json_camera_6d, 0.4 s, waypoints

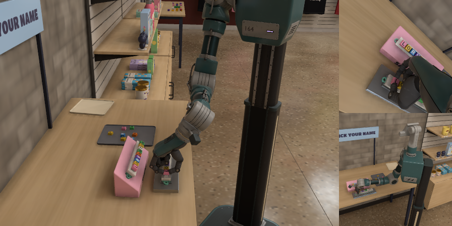R -11 194 1134, 2 91 40, -100 1 2, 5, tips 18 32 107, 18 60 109, 6 45 63, -10 43 56, -22 42 51. Base. Camera 678, 2 -91 -41
{"arm": {"position": [-0.011, 0.194, 1.134], "rotation": [-0.014, 0.403, -0.915, -1.000, 0.010, 0.020], "gripper": 0.005, "thumb": [0.018, 0.032, 0.107], "index": [0.018, 0.060, 0.109], "middle": [0.006, 0.045, 0.063], "ring": [-0.010, 0.043, 0.056], "little": [-0.022, 0.042, 0.051]}, "base": [0.000, 0.000, 0.000]}

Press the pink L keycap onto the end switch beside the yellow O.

{"arm": {"position": [-0.011, 0.203, 1.139], "rotation": [-0.014, 0.403, -0.915, -1.000, 0.010, 0.019], "gripper": 0.000, "thumb": [0.020, 0.056, 0.093], "index": [0.023, 0.038, 0.093], "middle": [0.006, 0.045, 0.063], "ring": [-0.010, 0.043, 0.056], "little": [-0.022, 0.042, 0.051]}, "base": [0.000, 0.000, 0.000]}
